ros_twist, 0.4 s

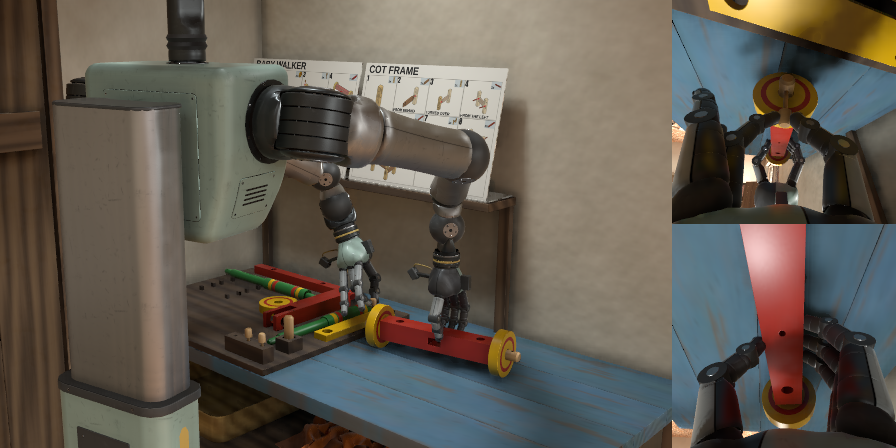R 622 -222 75, -1 -2 -100, 100 -3 -1, 39, tips 0 -30 145, 23 27 146, 0 27 146, -23 27 146. L 628 -29 111, -2 -42 -91, 100 -3 -1, 8, tips 0 15 144, 23 -84 143, 0 -11 146, -23 -77 145. Base. Camera -1014 -947 731, 83 51 -23, 53 -85 0

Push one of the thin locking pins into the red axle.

right_twist: {linear: {x: 0.000, y: 0.000, z: 0.000}, angular: {x: 0.00, y: 0.00, z: 0.00}}
right_gripper: {position: 0.025}
right_thumb: {thumb_x: 0.000, thumb_y: 0.000, thumb_z: 0.000}
right_index: {index_x: 0.000, index_y: 0.000, index_z: 0.000}
right_middle: {middle_x: 0.000, middle_y: 0.000, middle_z: 0.000}
right_ring: {ring_x: 0.000, ring_y: 0.000, ring_z: 0.000}
left_twist: {linear: {x: 0.000, y: 0.001, z: -0.024}, angular: {x: 0.00, y: 0.00, z: 0.00}}
left_gripper: {position: 0.000}
left_thumb: {thumb_x: 0.000, thumb_y: 0.000, thumb_z: 0.000}
left_index: {index_x: 0.000, index_y: 0.000, index_z: 0.000}
left_middle: {middle_x: 0.000, middle_y: 0.000, middle_z: 0.000}
left_ring: {ring_x: 0.000, ring_y: 0.000, ring_z: 0.000}
cmd_vel: {linear: {x: 0.000, y: 0.000}, angular: {z: 0.000}}
